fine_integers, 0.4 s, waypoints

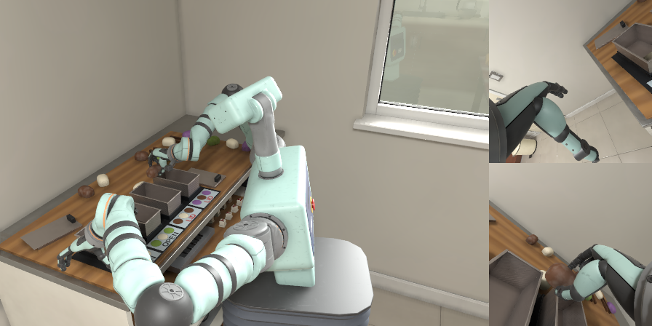R 499 -294 143, 39 -17 -90, 79 -45 43, 22, tips 12 14 104, 13 62 106, 5 37 56. L 463 268 183, 0 0 -100, -100 1 0, 81, tips 13 20 98, 17 -98 99, 3 -99 100. Base. Camera 2 943 849, 12 -87 -47, -99 -13 -1
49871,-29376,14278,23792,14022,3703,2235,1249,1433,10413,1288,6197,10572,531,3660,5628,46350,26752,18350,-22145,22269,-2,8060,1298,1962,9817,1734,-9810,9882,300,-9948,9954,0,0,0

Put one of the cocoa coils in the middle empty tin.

49969,-23058,13057,22304,16788,4245,742,1264,1880,10346,1316,5742,10484,528,3657,5679,46354,26789,18356,-22143,22267,-10,8060,1288,2054,9792,1743,-9825,9816,305,-9944,9960,1,1,-1
